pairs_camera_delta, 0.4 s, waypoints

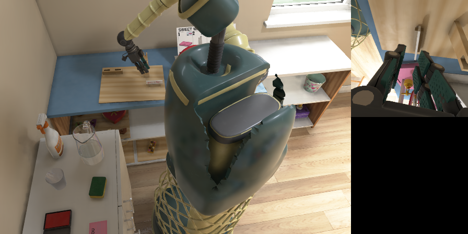R -194 -301 1661, 41 63 66, 11 -75 65, 25. Base. Camera 1230, 3 -65 -76

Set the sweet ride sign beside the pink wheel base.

position x=-19 y=+29 z=+45 rotation rx=+0.8 ry=-1.4 rz=-14.0 | base forward=+0 left=+0 turn_left=+0.0
